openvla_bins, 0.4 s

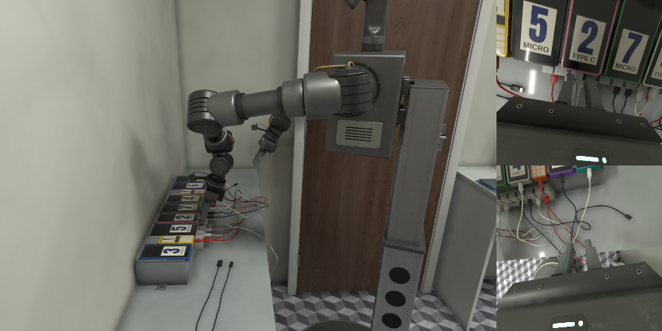R 34 -15 1555, -50 83 24, -12 -34 93, 22. L -161 179 1266, -34 89 32, -1 -34 94, 22. Base. Camera 1502, 0 -94 -34

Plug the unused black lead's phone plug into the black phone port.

128 128 128 128 128 128 51 152 112 95 130 185 156 51 128 128 128
